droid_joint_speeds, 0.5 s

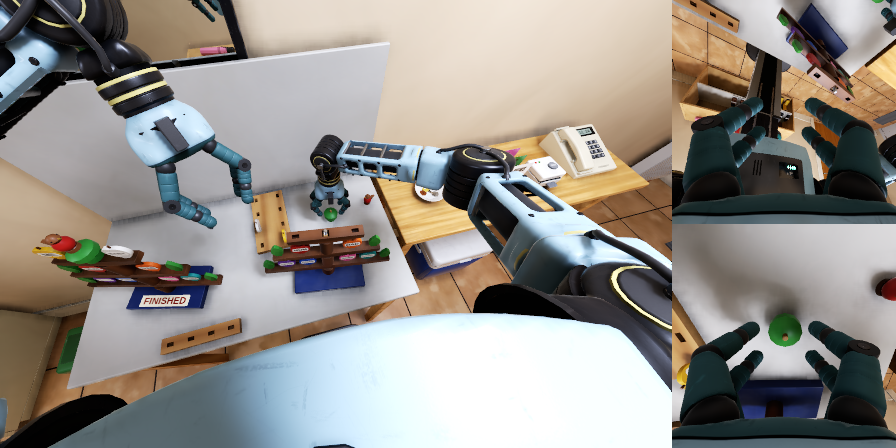R joints 66 23 -88 74 -109 77 -28, 513 -94 65, 0 0 -100, -14 -99 0, 50, tips 18 -33 131, 19 33 131, -19 33 131, -19 -33 131. L joints 92 42 -70 109 -56 105 15, 343 98 390, -37 -20 -91, 48 -88 0, 43, tips 19 29 131, 19 -30 131, -19 -30 131, -19 29 131. Torso joints 777. Base. Head -14 60. Camera 119 -16 660, 48 -12 -87, -24 -97 0

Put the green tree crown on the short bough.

[-0.05, -0.03, -0.02, -0.08, -0.03, -0.07, -0.03, 0.55, 0.000, 0.000, 0.000, 0.000, 0.000, 0.000, 0.000, 0.000, 0.000, 0.000, 0.000, 0.000, 0.00, 0.00, 0.00, 0.00, 0.00, 0.00, 0.00, 0.62, 0.000, 0.000, 0.000, 0.000, 0.000, 0.000, 0.000, 0.000, 0.000, 0.000, 0.000, 0.000, 0.000, 0.000, 0.000, 0.000, 0.00, 0.00]
